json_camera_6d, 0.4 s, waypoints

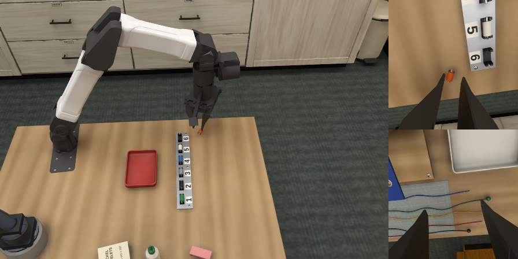R 26 372 599, 3 67 74, -13 -73 67, 75. L 11 -11 1045, 1 65 76, -94 -25 23, 24. Camera 822, -1 -66 -75
{"right": {"position": [0.026, 0.372, 0.599], "rotation": [-0.990, 0.121, -0.066, -0.134, -0.729, 0.671], "gripper": 0.075}, "left": {"position": [0.011, -0.011, 1.045], "rotation": [-0.341, 0.713, -0.612, -0.940, -0.252, 0.230], "gripper": 0.024}}

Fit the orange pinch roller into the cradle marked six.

{"right": {"position": [0.026, 0.371, 0.599], "rotation": [-0.990, 0.122, -0.066, -0.135, -0.729, 0.671], "gripper": 0.075}, "left": {"position": [0.018, -0.013, 1.058], "rotation": [-0.388, 0.698, -0.602, -0.922, -0.290, 0.257], "gripper": 0.024}}
